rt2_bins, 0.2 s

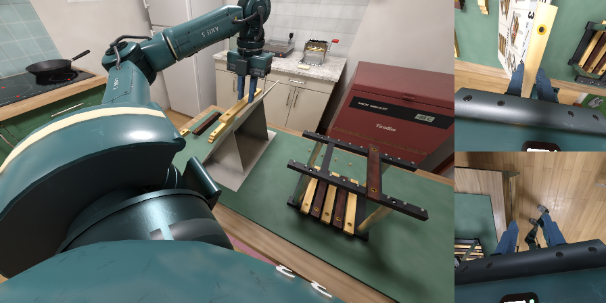R 388 -391 322, 0 1 -100, -73 -68 0, 46. L 397 467 321, 0 0 -100, 43 -90 -1, 23. Base. Head 57 43. Camera 74 70 569, 40 62 -68, 84 -54 0

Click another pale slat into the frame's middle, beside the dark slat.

0 128 128 128 128 128 128 149 151 92 124 128 128 128 255 128 128 128 128 128
